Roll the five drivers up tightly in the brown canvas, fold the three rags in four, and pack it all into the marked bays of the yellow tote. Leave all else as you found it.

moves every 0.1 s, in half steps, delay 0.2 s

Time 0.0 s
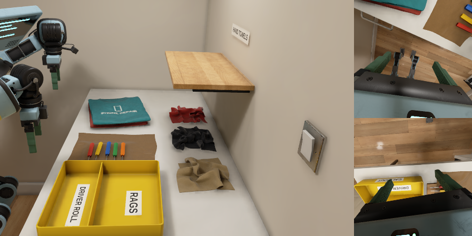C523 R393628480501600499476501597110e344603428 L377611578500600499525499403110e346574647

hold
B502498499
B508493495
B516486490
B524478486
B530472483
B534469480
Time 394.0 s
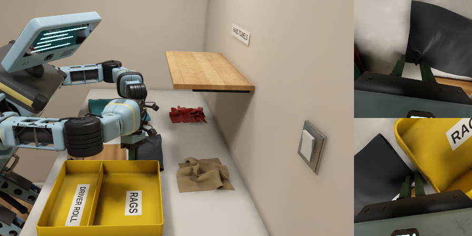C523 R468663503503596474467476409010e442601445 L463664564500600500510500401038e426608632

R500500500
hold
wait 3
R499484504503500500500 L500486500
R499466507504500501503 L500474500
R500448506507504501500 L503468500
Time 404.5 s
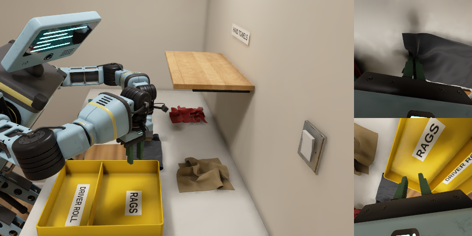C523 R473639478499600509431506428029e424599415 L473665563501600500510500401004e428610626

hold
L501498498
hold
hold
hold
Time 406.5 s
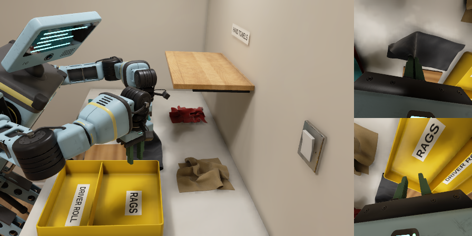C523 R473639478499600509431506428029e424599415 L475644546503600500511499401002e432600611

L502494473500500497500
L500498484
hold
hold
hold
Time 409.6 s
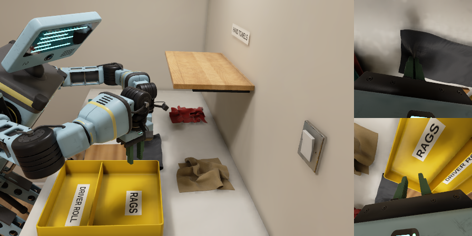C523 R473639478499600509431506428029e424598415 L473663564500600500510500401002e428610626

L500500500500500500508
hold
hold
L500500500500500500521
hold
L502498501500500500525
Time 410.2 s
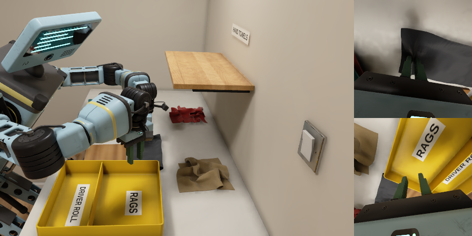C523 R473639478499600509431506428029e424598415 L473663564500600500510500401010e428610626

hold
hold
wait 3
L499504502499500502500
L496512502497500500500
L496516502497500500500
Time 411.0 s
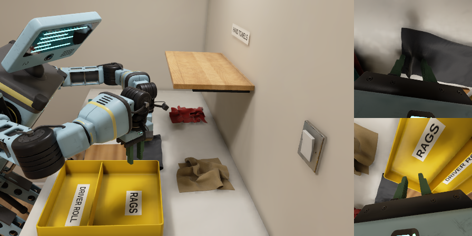C523 R473639478499600509431506428029e424598415 L474663564500600500510500401042e428610627

L499512502
L500508500
hold
hold
L500506500
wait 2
L500506500500500500495
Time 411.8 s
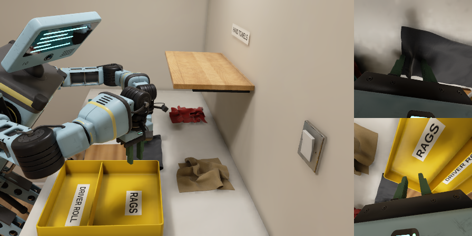C523 R473639478499600509431506428029e424598415 L473665564500600499510499401042e428612628

hold
hold
hold
hold
L500504500
hold
hold
hold
L499506502
hold
hold
hold
hold
L500504500
hold
L500506500
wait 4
L499504502
hold
hold
L500506500
hold
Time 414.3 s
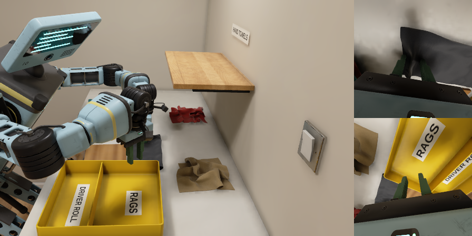C523 R473639478499600509431506428029e424598415 L473665564500600498510498401037e428612628

hold
hold
hold
hold
hold
hold
L500504500
hold
L500506500
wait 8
L500504500
hold
L500506500
hold
hold
hold
hold
L500504500500500500494
hold
L500506500
hold
L500506500500500500495
hold
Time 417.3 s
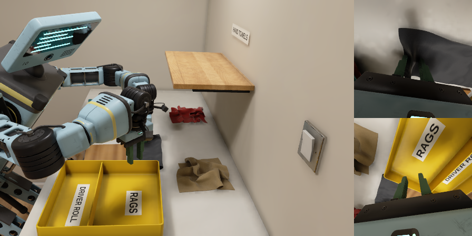C523 R473639478499600509431506428029e424598415 L473665564500600498510498401031e428612628

hold
hold
L500506500500500503495
hold
hold
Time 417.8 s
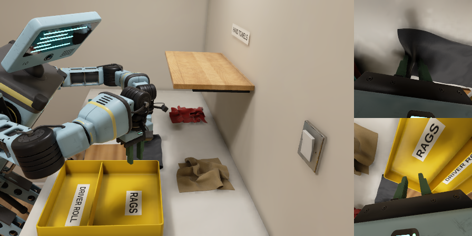C523 R473639478499600509431506428029e424598415 L473665564500600498510498401021e428612628

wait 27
L500504500
hold
L500506500
hold
hold
hold
hold
hold
hold
hold
hold
hold
hold
hold
hold
hold
hold
hold
hold
hold
L500504500500500500494
L498506499
hold
hold
L500506500500500500495
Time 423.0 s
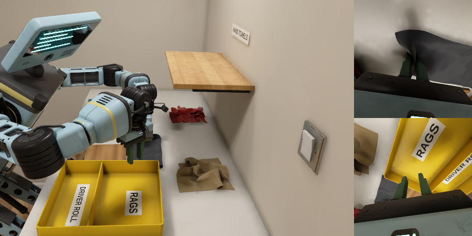C523 R473639478499600509431506428029e424598415 L473665564500600498510498401015e428612627

hold
hold
hold
L500506500502500501497
hold
L498506499
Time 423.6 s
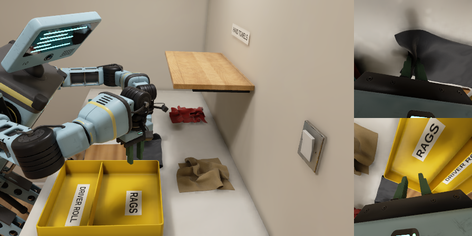C523 R473639478499600509431506428029e424598415 L473665563500600498510498401011e428612627

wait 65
L498504499
hold
L500504500500502500495
hold
hold
hold
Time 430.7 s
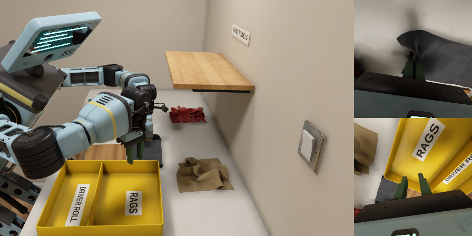C523 R473639478499600509431506428029e424598415 L473665563500600498510498400003e428612627

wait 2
L498494499502498501500
L500484497503498503500
L502470491
L502462486503500500500
L500460482
L503460479
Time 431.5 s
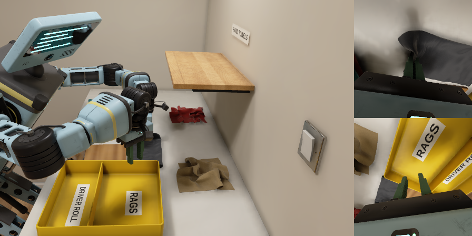C523 R473639478499600509431506428029e424598415 L473662563499600499511499401003e429610626

L504462474
L504466471
L502468470
L502472467
L502478464500500497500e505478467
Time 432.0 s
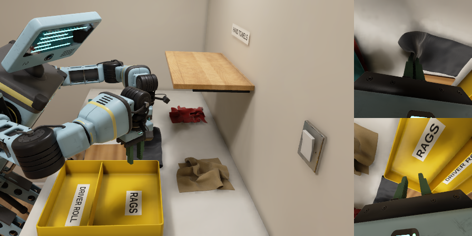C523 R473639478499600509431506428029e424598415 L474651556499600500510500401003e430605619

L503480463501500496500
L505482461501500493500
L504486459500500494500
L502490464500500494500
L501494474
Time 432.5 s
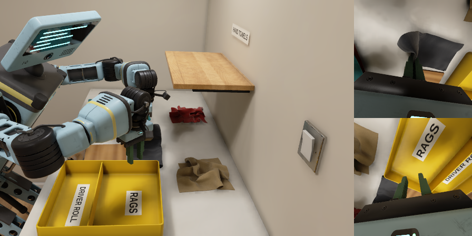C523 R473639478499600509431506428029e423598415 L475645547502600501510501401003e432600610

L501498487
hold
L500500500
hold
hold
hold
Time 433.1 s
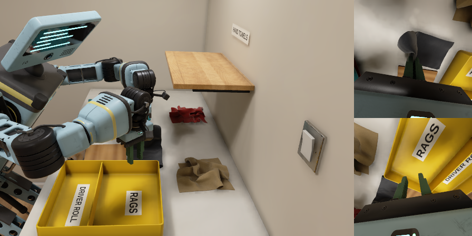C523 R473639478499600509431506428029e423598415 L476643541505600501511500401003e432599605

L501502490
L500504479
L501508466497500500500
L503512460494500500500
L502518462494500500500
L499520462494500500500
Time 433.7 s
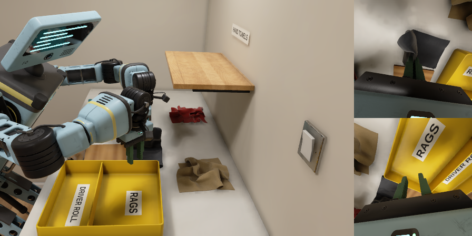C523 R473639478499600509431506428029e423598415 L476645535504600499510499401003e433600602

L500524463494500500500
L499528465493500502500
L501534469492500501500
L501536472490500502500e502518489
L500538476489500501500
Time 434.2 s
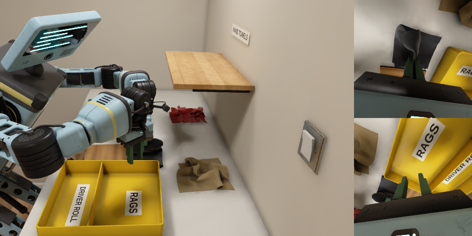C523 R473639478499600509431506428029e423598415 L476651525503600493511493401003e433604595

L500538479489500501500
L499530486490500502500
L499524492493500502500
L501512496
L501504498497500500500
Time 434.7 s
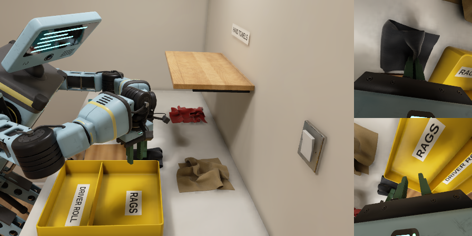C523 R473639478499600509431506428029e424598415 L476660520502599484511484402003e434611594

L500500500
hold
hold
L498502496496502499500
L498504493490502499510
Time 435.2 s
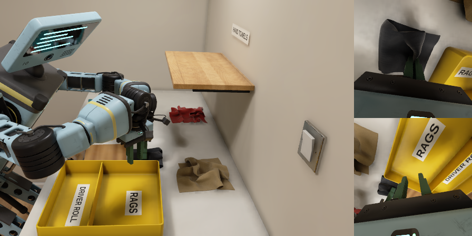C523 R473639478499600509431506428029e424598415 L476661520502598483511483402003e434612594

L501504493487500499506
L501502493490500499512
L499500492491500498500
L501498490493500499519
L501498490492500501500
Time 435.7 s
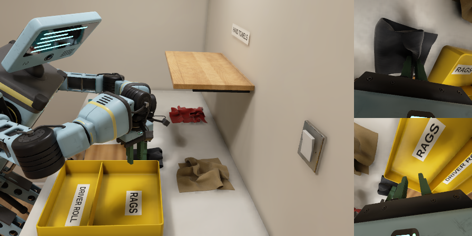C523 R473639478499600509431506428029e424598415 L476662518503597475510475404018e434614597

L501496490492500501500
hold
hold
hold
L500496503507500501500
L499492507513500501495
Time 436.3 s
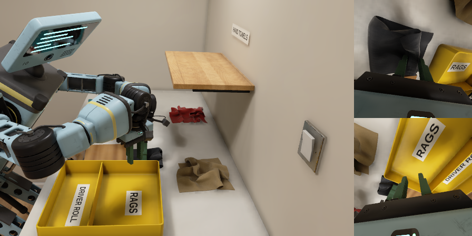C523 R473639478499600509431506428029e424598415 L476661516503595469510469405030e434616598

L501492511521500500500
L501496517527500502493
L501500517530500502500
L500508518530500502500
L500510516523500501500
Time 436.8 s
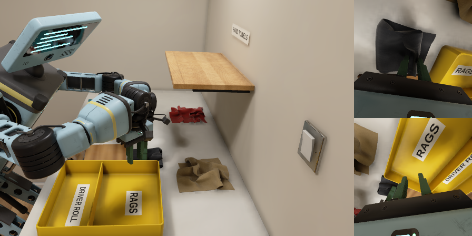C523 R473639478499600509431506428029e424598415 L476660518502599483510483402023e434612592

L501510511516500500500
L500508506
L500504503504500501500
hold
hold
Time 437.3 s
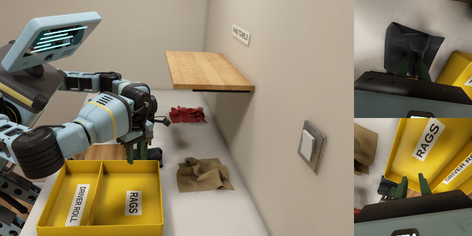C523 R473639478499600509431506428029e424598415 L476662521501600501510501400023e433610585

L500506500
L499512502
L500516503
L500512503
L500506503
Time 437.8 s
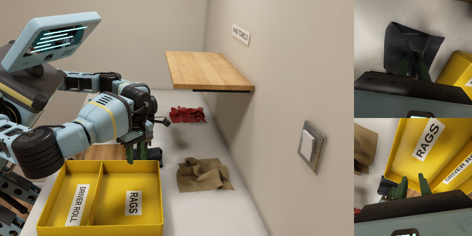C523 R473639478499600509431506428029e424598415 L476662522500600502510502401023e433610584

hold
L500506503
hold
L500506503
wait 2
L500506500502500501507
L501504498
L500504497502500501512
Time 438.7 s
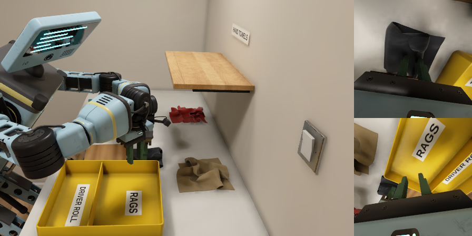C523 R473639478499600509431506428029e424598415 L476662522500600502510502401023e433610585

L500504494
L500502494500500500508
L500502494
L501502493500498500508
L501502493
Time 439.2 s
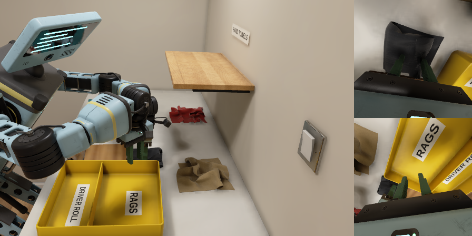C523 R473639478499600509431506428029e424598415 L476662521499600503510503401045e433610583

L500500494500500500508
L501500496
L502502494500500500507
L501504493
L500504494500500500508
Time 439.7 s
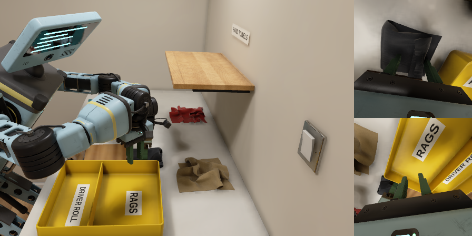C523 R473639478499600509431506428029e424598415 L477663519499600503510503401061e432610581

L501502496
L501502496498500499508
L501502493
L500502494
hold
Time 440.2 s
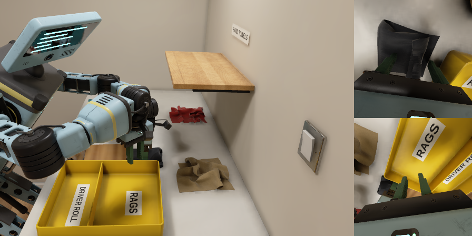C523 R473639478499600509431506428029e424598415 L477663518500600502511502401084e432611579

hold
L500500500
hold
R500500500500500500503 L500496500500500500495
R500500497 L500478500
L499458504497500500493
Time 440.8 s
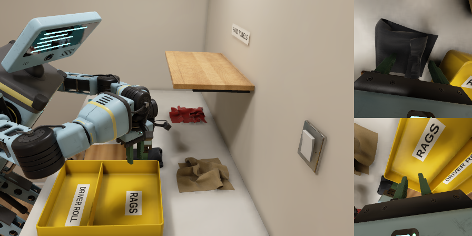C523 R473639478499600509431506428031e424598415 L477664517500600502511502401083e432611579

R501498498500496500500 L498448514
R503500503498490499505 L495446527498500499493
R505500512498484499500 L489454546498500496500
R506500524498478499503 L482466566500500494493e509480587
R508500534497476497500 L474474584500500494500e505480600
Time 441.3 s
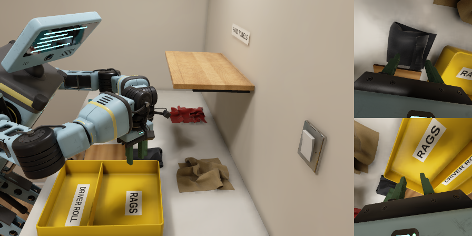C523 R473639478499600508434506425037e424598415 L476652521501600500510500401065e433606583

R511500539497476497503 L469478593501500496494
R511500545498476499500 L467480599501500496500
R512502550498476499500 L467484599501500496496
R511502555497474497500 L468488594501500496500
R508504560497472497504 L466492590502500494497e471494594
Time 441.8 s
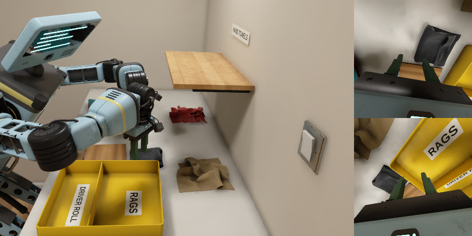C523 R476639488499600506453505412043e429598423 L468645545507600500511500401048e432602611

R506510572496472499500e531492556 L465492589502500494500
R506516585496472499500e534496567 L463492590501500496497
R506522593496472499500e535502576 L463494590500500494500
R505528595498472499503e534504583 L467496586500500494500
R502534592497472497500 L477496575501500496500
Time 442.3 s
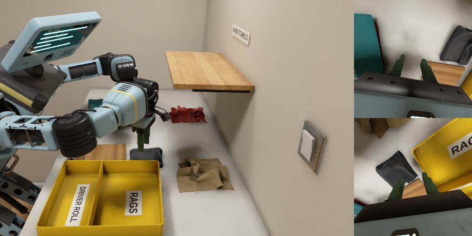C523 R477642507499600502477502403047e438596438 L458642569513599501511500401042e423601636

R500536585496472499500 L484494563501500496500
R499544577496474499500 L491492553
R499550568496478499500 L494494546500500500497
R498546554496484499500 L498496533
R498536536497488500500 L500496518
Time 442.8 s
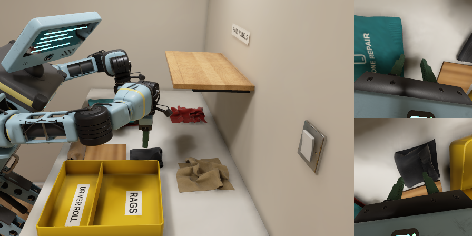C523 R477652531500600498503498400050e445600460 L453641587517598502510500401042e411603654

R498518517 L499498507
R499506504
L500500500
hold
hold
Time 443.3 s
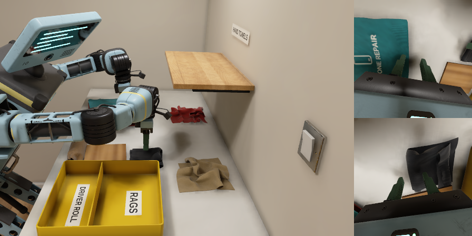C523 R477659537500600496510496401050e446604469 L452640591517599502510500401039e407603657

hold
R500508500498500499495
R499518502498500499490e500500503
R497524500
R497520500
R497514500
hold
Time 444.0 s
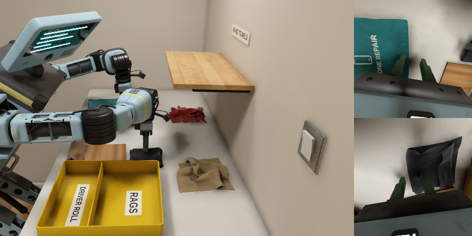C523 R476662537501600495510495401040e446604469 L452640591517599502510500401039e407603657

hold
hold
R501504498
R501512498
R501514498
R500510500
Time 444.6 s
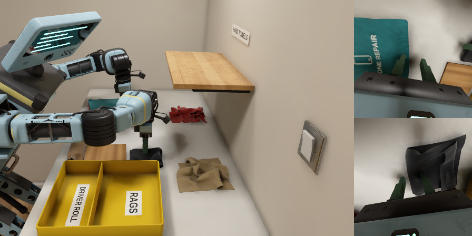C523 R476664537501600496510496401040e446606468 L452640591517599502510500401039e407603657

R500506500500498500500
hold
hold
hold
R501506498500500500494
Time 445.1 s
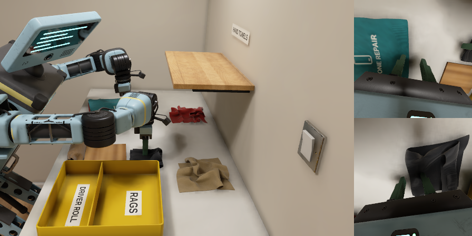C523 R476665537501600495511495401040e446607469 L452640591517599502510500401039e407603657

R500504497
R500504497500500500489
R500504497
R500504497502500501494
hold
R500504497500500500494
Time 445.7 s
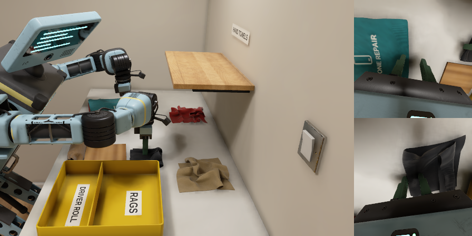C523 R476665537501600495511495401023e446607468 L452640591517599502510500401039e407603657

hold
R501506496500500500494
R501504496
R501504496500500500495
R501506496
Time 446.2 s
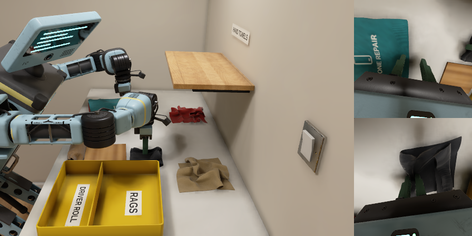C523 R476665536501600495510495401013e446607468 L452640591517599502510500401039e407603657

R500506494499500502495
R500504494499500502495
hold
hold
hold
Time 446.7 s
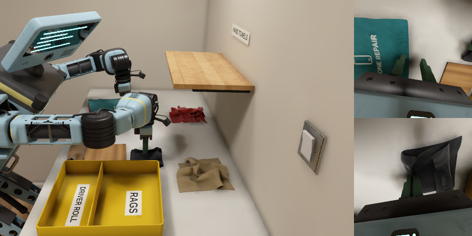C523 R476665535501600495510495401003e446607467 L452640591517599502510500401039e407603657

hold
R500502497
hold
hold
R500502500
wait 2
R498488499502500501500
R500472497503500500500
R499456492504500501500
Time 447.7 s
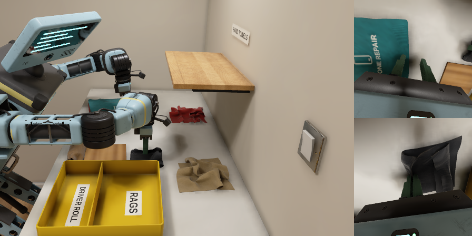C523 R476665535500600495510495401003e446607467 L452640591517599502510500401039e407603657

R498444487504500501500
R499440480504500501500
R498440475503498500500
R497444470503500500500e491468468
R494442471503500500500
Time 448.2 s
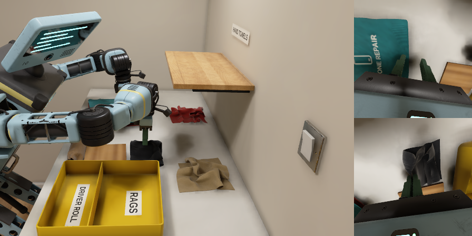C523 R476652532500600499510499401003e446602462 L452640591517599502510500401039e407603657

R491442468
R487440470
R481444470
R477446469
R471454469e484474467
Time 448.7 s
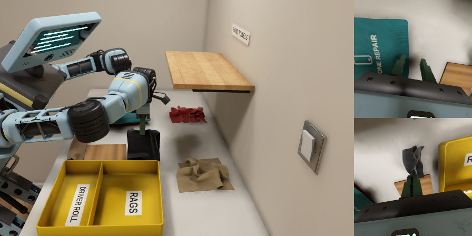C523 R474636523500600500511500401003e443594454 L452640591517599502510500401039e408603657

R467464471
R461474474
R456478475
R446482474
R439488476
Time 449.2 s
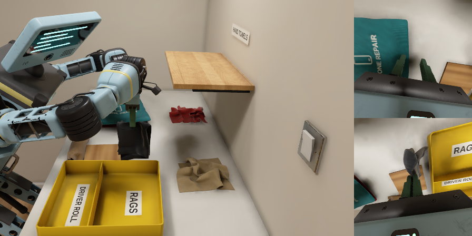C523 R465625515500600500510500401003e439589446 L452640591517599502510500401039e407603657

R448492481e484492470
R462496488e487490481
R478500494
hold
hold
